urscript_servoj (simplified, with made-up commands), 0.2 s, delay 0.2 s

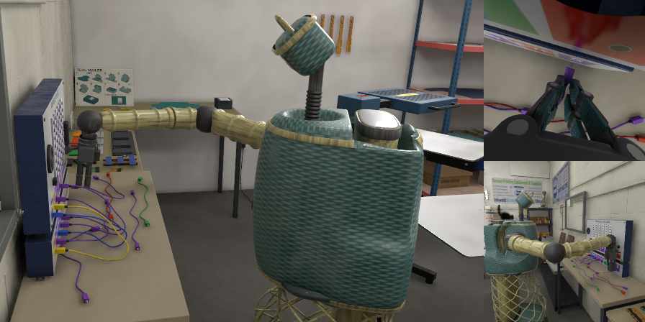R joints 91 42 92 89 -92 -86 24, 860 -208 60, 12 6 -99, 39 -92 0, 12. Torso joints 552. Base. Camera 46 1353 694, 14 -95 -30, -99 -16 5
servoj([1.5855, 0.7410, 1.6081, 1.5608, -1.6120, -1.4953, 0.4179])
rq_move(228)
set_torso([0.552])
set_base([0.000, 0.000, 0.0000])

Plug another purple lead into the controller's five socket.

servoj([1.5889, 0.7251, 1.6046, 1.5373, -1.6118, -1.4889, 0.4105])
rq_move(255)
